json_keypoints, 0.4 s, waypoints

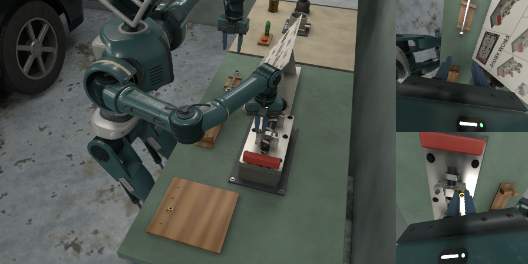R 507 -85 991, -1 0 -100, -94 -34 1, 12. L 314 254 1082, -1 0 -100, 100 0 -1, 47. Base. Camera 616 -1061 1823, -24 71 -66, 95 32 0
{"right": {"points": [507.3, -84.7, 1111.4, 521.7, -79.2, 991.3, 491.4, -90.0, 991.5]}, "left": {"points": [314.8, 254.2, 1201.8, 347.4, 253.9, 1081.6, 280.8, 253.6, 1082.1]}, "base": [0.0, 0.0, 0.000]}

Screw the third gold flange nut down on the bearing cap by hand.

{"right": {"points": [507.1, -84.0, 1111.7, 516.5, -82.7, 991.6, 496.5, -86.0, 991.7]}, "left": {"points": [315.4, 253.9, 1201.7, 347.7, 253.9, 1081.4, 281.1, 253.7, 1082.0]}, "base": [-0.6, -0.3, 0.000]}
